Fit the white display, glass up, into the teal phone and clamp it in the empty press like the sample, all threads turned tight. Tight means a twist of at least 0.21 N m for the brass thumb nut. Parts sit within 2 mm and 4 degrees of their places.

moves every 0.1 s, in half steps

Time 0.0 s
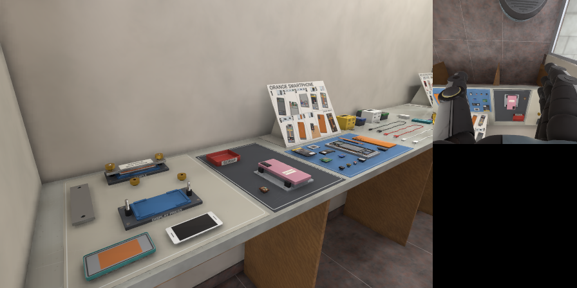C519 R625503337500600499413500450152t500408676i530590678m500590678r470590678e646370244

hold
B503500501
B510500504
B521500508
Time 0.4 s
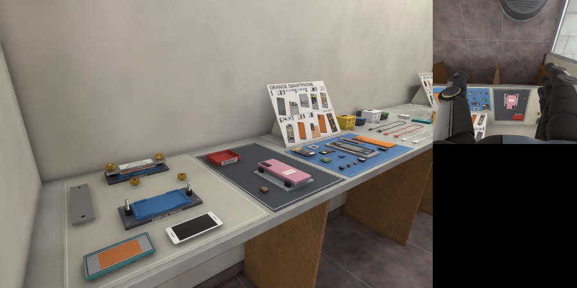C519 R624503338500600499414500450152t500408676i530590678m500590678r470590678e645370245

B532500513
B543501516
B551501520
B559501522
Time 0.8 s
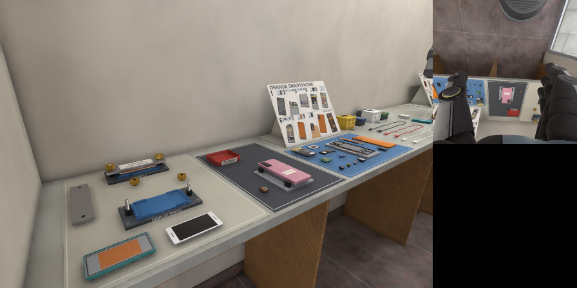C519 R606503352500600499416500445152t500408676i530590678m500590678r470590678e634370258

B565501524
R499500501 B569502526
B571502527
B572502527
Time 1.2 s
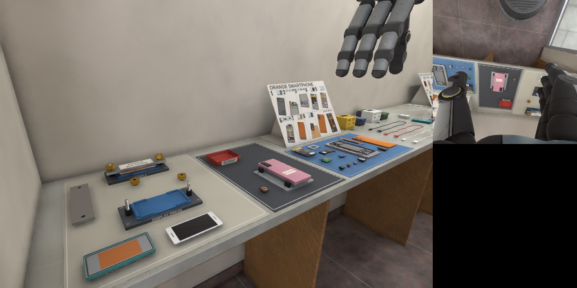C519 R578503372500600499421500439152t500408676i530590678m500590678r470590678e614370280

B571502526
B568502525
B564501523
B558501520
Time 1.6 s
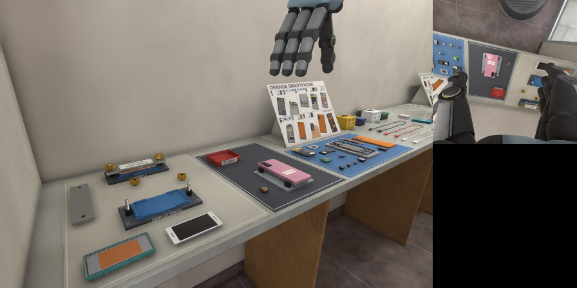C519 R553503387501600499425500434152t500408676i530590678m500590678r470590678e592370300

B549501519
B540501516
B530500511
B519500506
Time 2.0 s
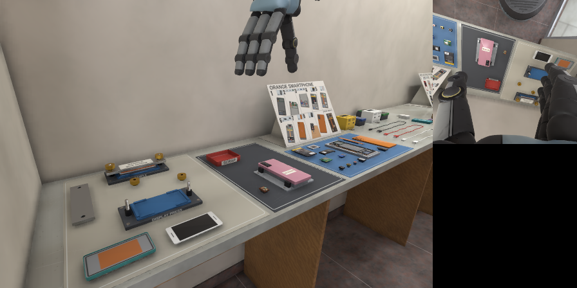C519 R534503398501600499428500431152t500408676i530590678m500590678r470590678e578370311

B508500503
hold
R503498497
hold
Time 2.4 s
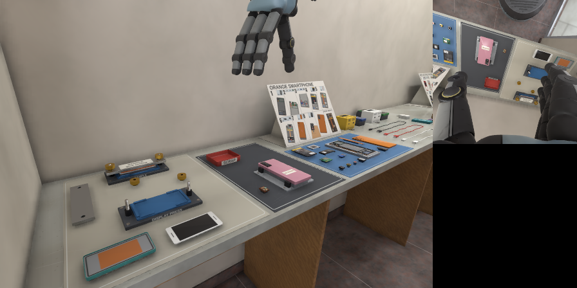C519 R534503398500600499428500431152t500408676i530590678m500590678r470590678e576370312

hold
hold
hold
R490508493t500503500i500497500m500497500r500497500
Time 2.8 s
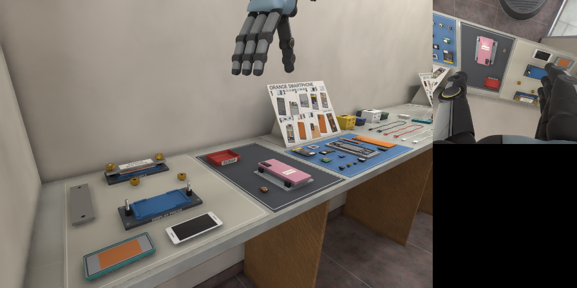C519 R533503398500600499428500431152t500408676i530590678m500590678r470590678e576370312

R476518481500498500500t500507500i500493500m500493500r500493500
R454536464500490500500t500509500i500491500m500491500r500491500
R435550449500480500500t500510499i500490499m500490499r500490499
R419562437500466500500t500509499i500490499m500490499r500490499
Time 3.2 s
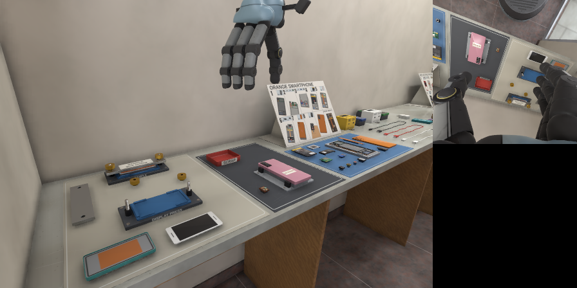C519 R523511390501600499435500424135t500419676i530578678m500578678r470578678e573371313

R413568432500456500500t500508500i500490500m500490500r500490500
R412570428500450500500t500507500i500490500m500490500r500490500
R410570429499448501500t500507500i500489500m500489500r500489500
R409570428499448501500t500507500i500489500m500489500r500489500
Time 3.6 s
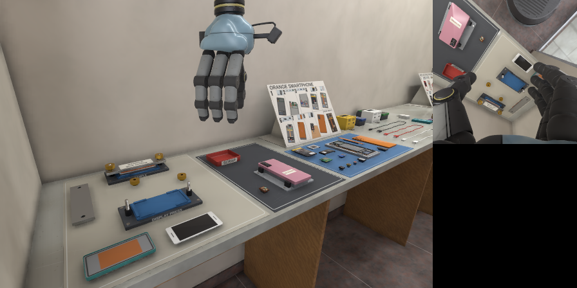C519 R505526376501600499465499406114t500427676i530565678m500565678r470565678e564375318

R409570428500448503500t500508499i500489500m500489500r500489500
R409570428500448503500t500508499i500489500m500489500r500489500
R410570429500448503500t500509500i500489500m500489500r500489500
R412570430500448500500t500509500i500489500m500489500r500489500
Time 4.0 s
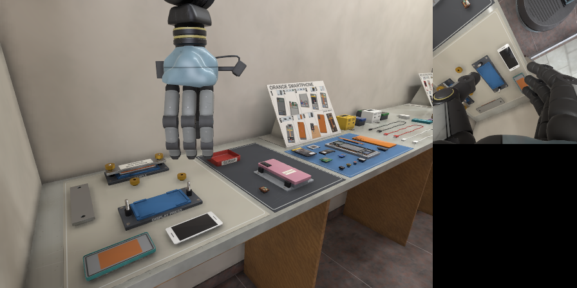C519 R487540361501600499502499400092t500436676i530551678m500551678r470551678e552382324

R410570429500448500500t500510500i500488500m500488500r500488500
R410570429500450503500t500510500i500488500m500488500r500488500e423548513
R412570428500450503500t500510500i500488500m500488500r500488500
R415568430500452503500t500510500i500495500m500495500r500495500
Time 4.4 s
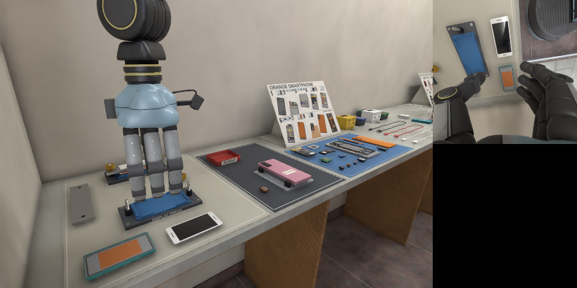C519 R468555347501600499538499407067t500448676i530537678m500537678r470537678e536392327

R419570434499458501500t500511500i500495500m500495500r500495500
R434568448499472501500t500512500
R452566461501484501500t500512500i500497500m500497500r500497500
R469564475t500503500i500497500m500497500r500497500
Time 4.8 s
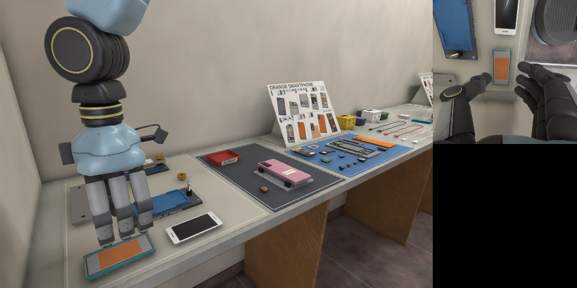C519 R456569337501600499554499416051t500460676i530534678m500534678r470534678e522403328

R479562484t500512497i500492498m500492498r500492498
R491550492t500502500i500499500m500499500r500499500
R497532497t500505499i500499500m500499500r500499500
R503516500t500499501i500504501m500504501r500504501
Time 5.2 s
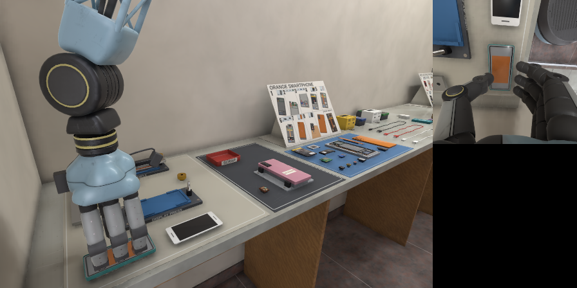C519 R454578336501600499554499416043t500465675i530531678m500531678r470531678e515411329

R501508501
R500506500
hold
hold
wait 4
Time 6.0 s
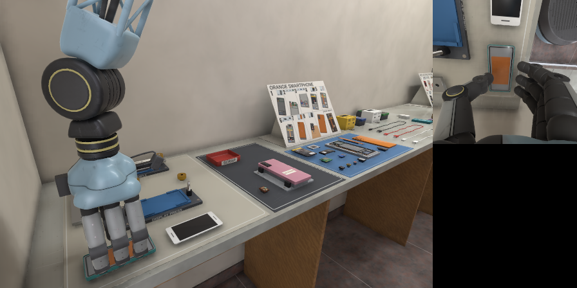C519 R454579336500600500554499416046t500464676i530533678m500533678r470533678e514411329

R500508508
R499516516
R499520516
R499516507
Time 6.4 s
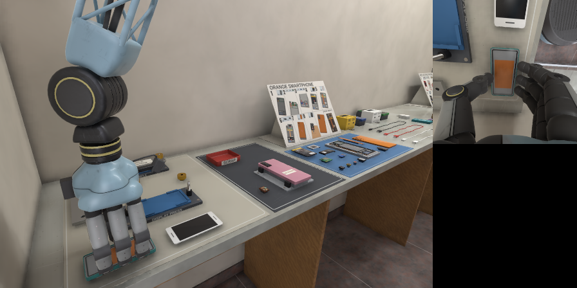C519 R453582338501600499554499416046t500464676i530533678m500533678r470533678e513414330

R501510501
hold
hold
Rt500502500i500498500m500498500r500498500
Rt500505500i500495500m500495500r500495500
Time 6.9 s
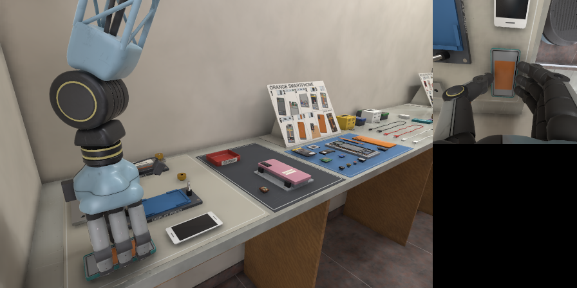C519 R454583338500600500554499416044t500465676i530533678m500533678r470533678e513415331

hold
R500500500t500505500i500495500m500495500r500495500
Rt500505500i500495500m500495500r500495500
Rt500505500i500495500m500495500r500495500
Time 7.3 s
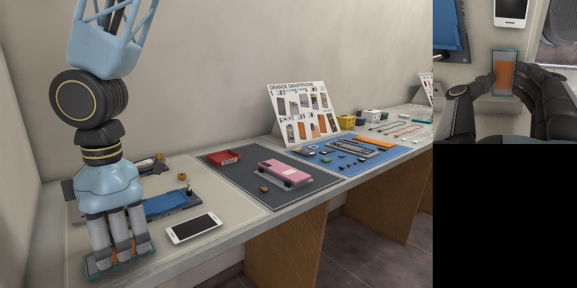C519 R454582338501600499554499416034t500470676i530528678m500528678r470528678e513414331

Rt500505500i500495500m500495500r500495500
Rt500500499i500494500m500499500r500499500
Rt500502499i500498499m500498499r500498499
Rt500505499i500497499m500497499r500497499
Rt500508498i500496499m500495499r500495499
Rt500509498i500495499
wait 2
R499492501r500495498
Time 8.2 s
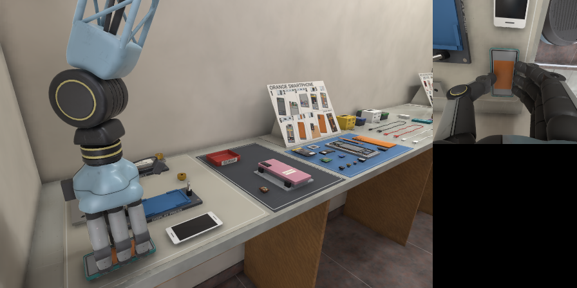C519 R454582338501600499554499416034t500470676i530527678m500527679r470527679e513415331

R499480501
R499454501
R501432501e534456490
R502418507e542450490
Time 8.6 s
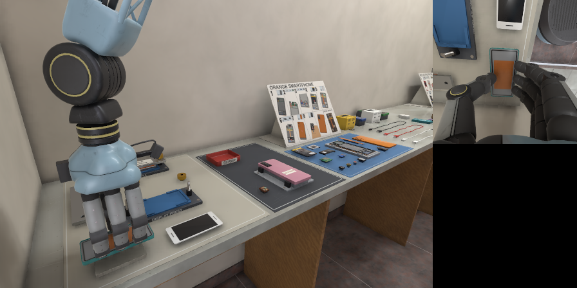C519 R454572338500600500554499416034t500470676i530527679m500527679r470527678e517409330

R504420517e545454495
R510440542e543470512
R519466569e538490529
R523488591e535506545
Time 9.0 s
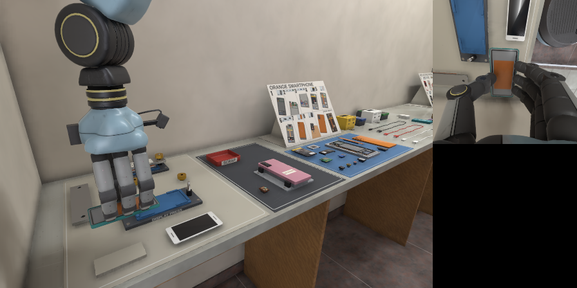C519 R456561348500600500554500416034t500470676i530527679m500527679r470527678e526402331

R526498602499502499500e532514551
R529500605e532518551
R527502604500502500500e532520548
R525510594e525522544
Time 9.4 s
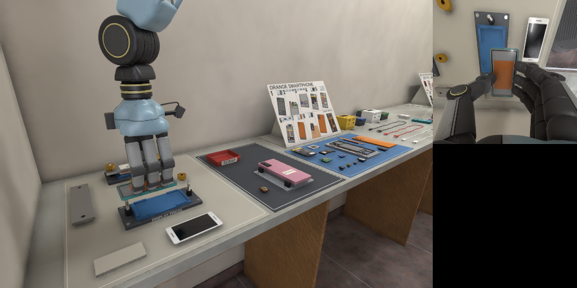C519 R462562369501600499553499415034t500470676i530527679m500527679r470527678e532406342

R522522580
R515540552
R508554527
R502562507
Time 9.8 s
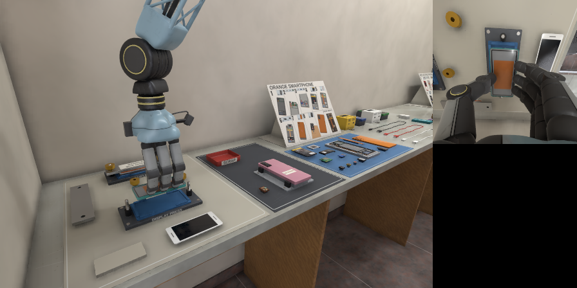C519 R465571378501600498553498415034t500470676i530527679m500527679r470527678e533413349

R500560500
R499546499
R501530499
R500516500
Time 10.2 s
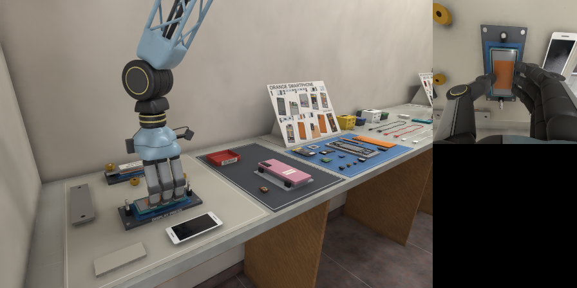C519 R464579378501600499553499415034t500470676i530527679m500527679r470527678e530419352

R501510499
R500504500
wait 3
R500506500
hold
hold
R500506503
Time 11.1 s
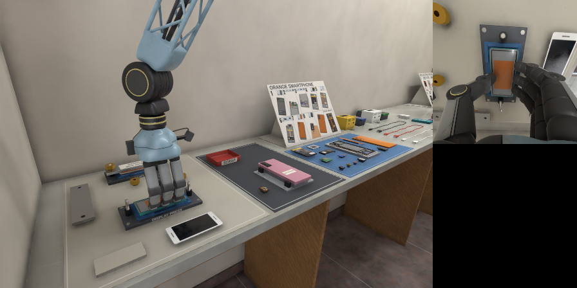C519 R464580378501600499553498415034t500470676i530527678m500527678r470527678e529420352

R500506506
R499508507
R499510504
R500510503
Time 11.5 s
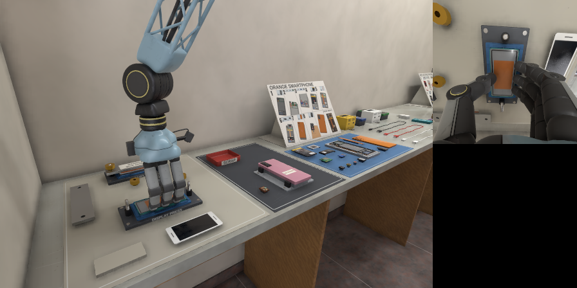C519 R464581379501600499553498415034t500470676i530527678m500527679r470527678e529421352

hold
R500506500
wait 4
Rt500508498i500496499m500496499r500496499
Rt500503499i500500499m500500499r500500499
Rt500497500i500504500m500504500r500504500
Rt500495500i500505500m500505500r500505500
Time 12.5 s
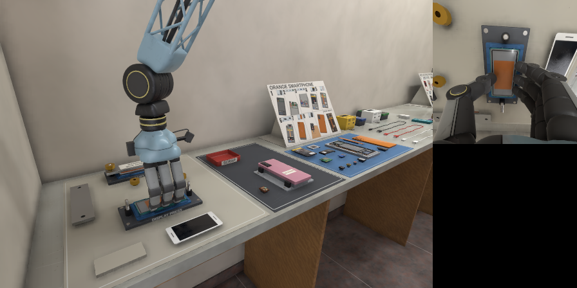C519 R464581379501600499553499415035t500470676i530529678m500528678r470529678e529421352

R501506499t500494500i500505500m500505500
Rt500493500i500504500m500505500
Rt500493501i500502500m500502500
Rt500493501i500501500
Rt500493501m500499500
Rt500492502
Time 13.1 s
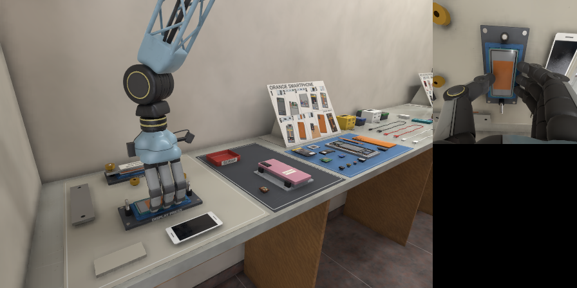C519 R464581379501600499553499415042t500468675i530532678m500533678r470532678e529420352

Rt500492502
hold
hold
R503490497i500500501
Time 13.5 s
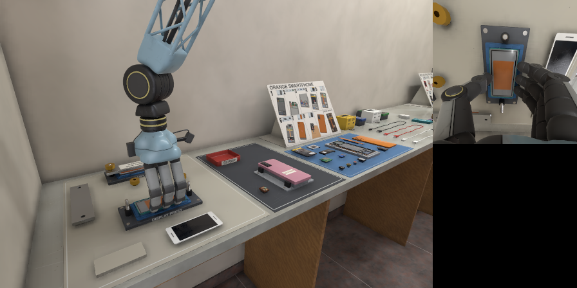C519 R464581379501600499553499415048t500461676i530533678m500533678r470532678e529421352

R512478490t500501500i500499500m500499500
R535472467i500500501
R560478443t500508498i500497499m500497499r500497499
R580488424t500502499i500499500m500499500r500499500
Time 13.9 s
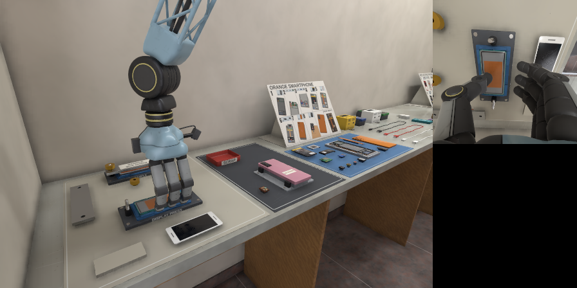C519 R469577375500600499553499415047t500461676i530533678m500532678r470532678e532413349

R585496418t500501499r500501500
R579506426t500508498i500496499m500496499r500497499e505460464
R563516443t500501500i500500501m500501500r500500501
R535524467t500502500i500499500m500499500r500499500
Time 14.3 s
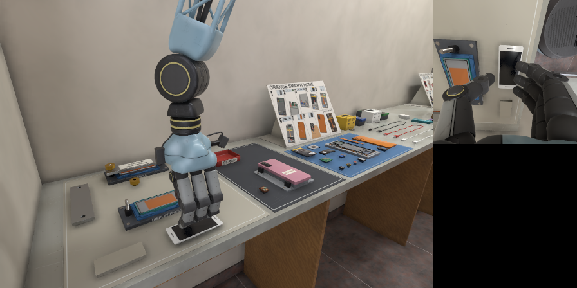C519 R486578358500600500553500415038t500468675i530530678m500529677r470530677e534405342

R515524487t500499501i500502500m500502501r500502501
R503518497t500499501
R501512499
R500506500
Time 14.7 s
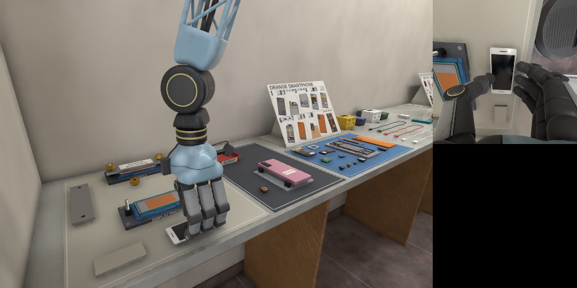C519 R488581356501600499553499415042t500466676i530531678m500531678r470531678e532406342

hold
hold
R500500500
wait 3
R500504503
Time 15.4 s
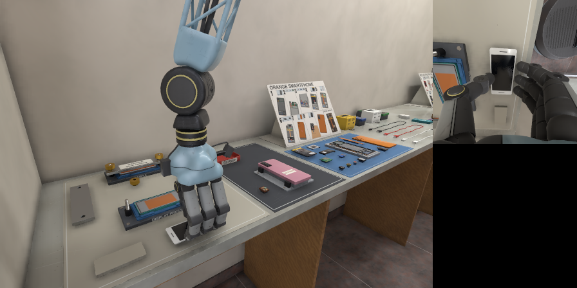C519 R488582357501600499553499415042t500466676i530532678m500531678r470532678e532407342

R497508506
R497510506
R500508503
hold
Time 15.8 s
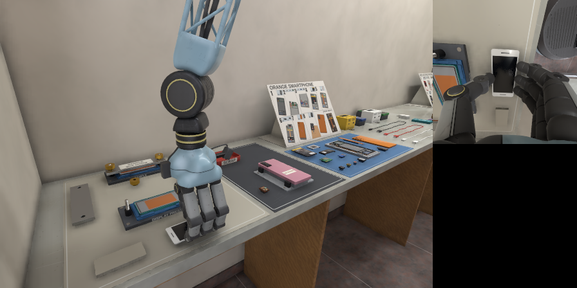C519 R488584357501600499553499415042t500466676i530532678m500531678r470532678e531408343

R500502500
Rt500502500i500499500m500498500r500498500
Rt500505500i500495500m500495500r500495500
hold
Rt500505500i500495500m500494500r500495500
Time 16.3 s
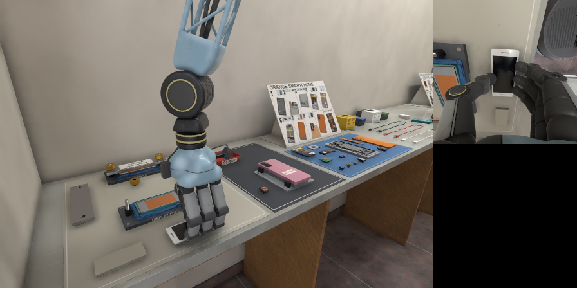C519 R488583357501600499553499415036t500469676i530528678m500528678r470528678e531408343

Rt500505500i500495500m500494500r500495500
Rt500505500i500495500m500494500r500495500
Rt500505500i500501500m500494500r500499500
Rt500502499i500499499m500498499r500498499
Rt500505498i500497499m500496498r500497499
hold
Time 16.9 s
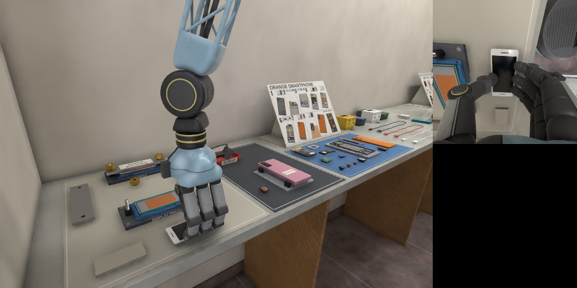C519 R488583357501600499553499415031t500472676i530526678m500526678r470526678e531408343

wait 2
R501494501
R501480501
R500456500
R499434501
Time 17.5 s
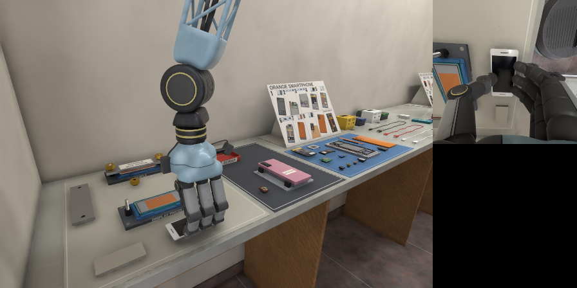C519 R488579357501600499553499415031t500472676i530526678m500526678r470526678e534405342

R489428509
R477436522
R454458542
R436482558e492524520
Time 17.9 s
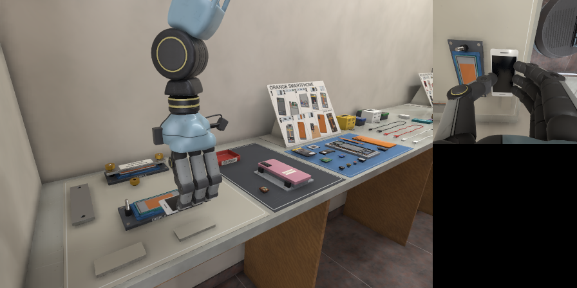C519 R485567360501600499553499415031t500472676i530526678m500526678r470526678e540400341

R427498568
R425504570
R433512561
R446524551
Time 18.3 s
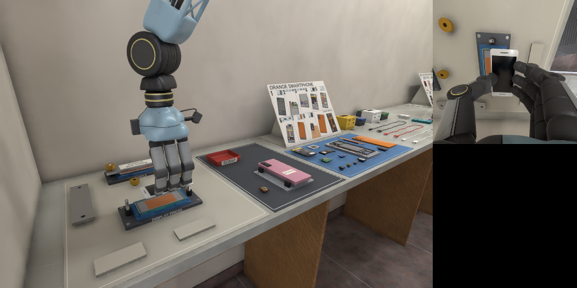C519 R469567375501600499553498415031t500472676i530526678m500526678r470526678e536409348

R465542530
R484552515
R497544503
R500530500
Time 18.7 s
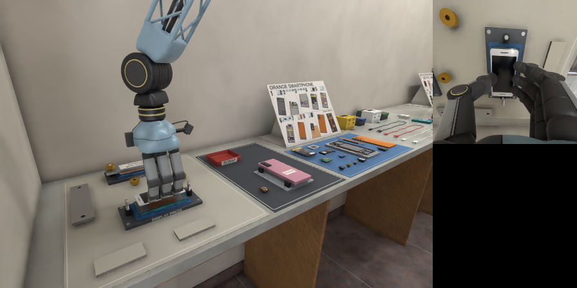C519 R464575380501600498553498415031t500472676i530526678m500526678r470526678e531418352

R501516499
R500510500
R500504500
R500502500
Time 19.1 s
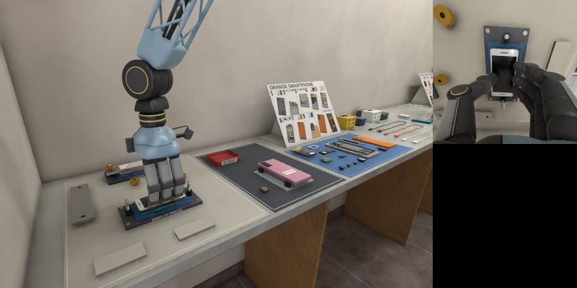C519 R464579380501600499553499415031t500472676i530526678m500526678r470526678e530420352

hold
hold
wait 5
R501502499
R503504497
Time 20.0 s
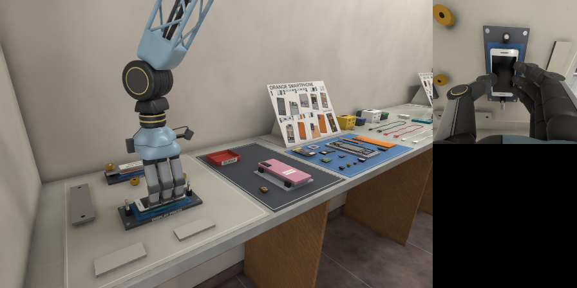C519 R464579380501600499553499415031t500472676i530526678m500526678r470526678e530420352

R503506497
R501504499
hold
R500502500
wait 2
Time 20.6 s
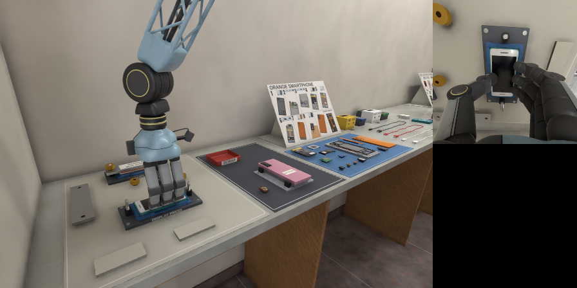C519 R464580379501600499553499415031t500472676i530526678m500526678r470526678e530420352

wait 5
Rt500504499i500498499m500497499r500498499
Rt500501500i500501500m500500499r500501500
Rt500497500i500504500m500504500r500504500
Rt500496500i500505500m500505500r500505500
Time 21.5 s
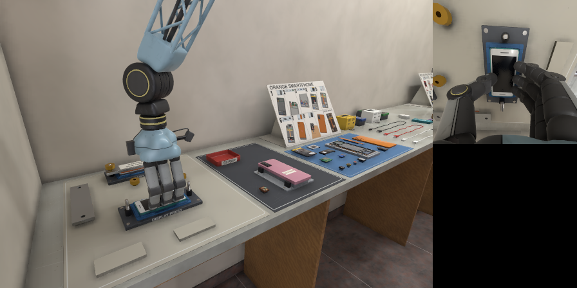C519 R464580379501600499553499415033t500471676i530527678m500527678r470527678e530420352

Rt500495500i500505500r500505500
Rt500495500
Rt500495500i500501500r500501500
Rt500495501
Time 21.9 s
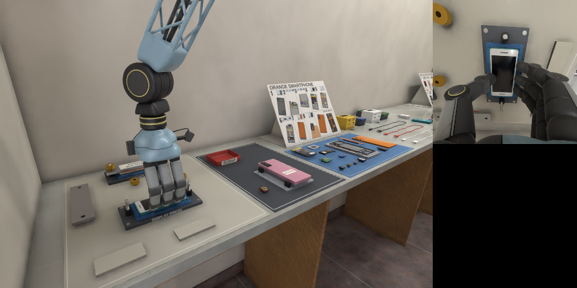C519 R464580379501600499553499415040t500467675i530531678m500531678r470531678e530420352

Rt500497501
Rt500500501
Rt500501500
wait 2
R500486500t500501500
R499468501500504500500
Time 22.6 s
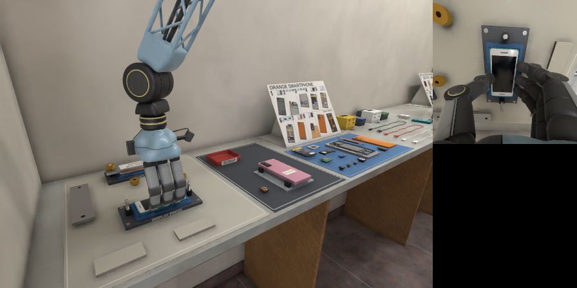C519 R464580379501600499553499415041t500466676i530531678m500531678r470531678e530420352

R490446502500516500500
R476438500500530500500t500502500i500499500m500498500r500498500
R445452501500550500500t500502499m500499500r500499500
R417476502500566500500t500509497i500496499m500496499r500495499e440512462
